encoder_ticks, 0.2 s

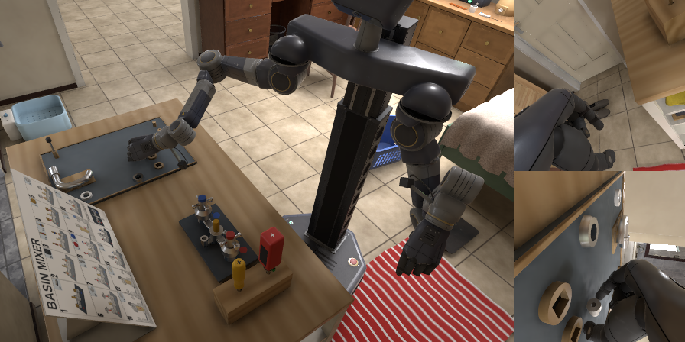R joints 78 77 -109 93 14 -72 38, 461 -560 865, -19 -73 -66, 97 -26 0, 19, tips 14 23 125, 15 71 125, 7 44 74, -10 40 66, -22 39 60. L joints 80 32 -38 130 47 -113 -5, 345 349 956, 0 0 -100, -100 0 0, 18, tips 15 -24 125, 15 -69 125, 6 -44 74, -10 -40 66, -22 -39 59. Torso joints 539. Base. Camera 937 320 1693, -58 -43 -70, -62 78 4
2937,2926,809,3106,2203,1230,2478,19,14,23,125,15,71,125,7,44,74,-10,40,66,-22,39,60,2961,2409,1612,3532,2583,763,1989,18,15,-24,125,15,-69,125,6,-44,74,-10,-40,66,-22,-39,59,539,0,0,2048

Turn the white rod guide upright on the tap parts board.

2915,2917,820,3080,2209,1208,2485,19,14,23,125,15,71,125,7,44,74,-10,40,66,-21,39,60,2961,2409,1612,3532,2583,763,1989,17,15,-24,125,15,-69,125,6,-43,74,-10,-40,66,-21,-39,60,539,0,0,2048
